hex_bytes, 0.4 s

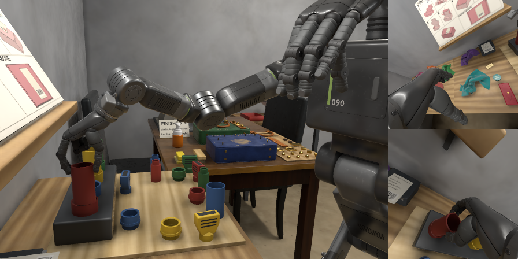R -260 252 666, -1 100 -1, -100 -1 -6, 43, tips 11 17 124, 24 75 125, 6 76 126, -11 43 56, -22 41 51. L 164 28 399, 0 100 0, 84 0 54, 96, tips 15 12 123, 21 -106 124, 4 -106 125, -13 -107 122, -28 -104 102. Base. Camera 434, 0 22 97, 100 -2 0

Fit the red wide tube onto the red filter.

7F17F9873800800800B457F280D7F28008008008008008008008008008008008007FE8097FD800800800000800800800800800800800800800800800800800800800800800800
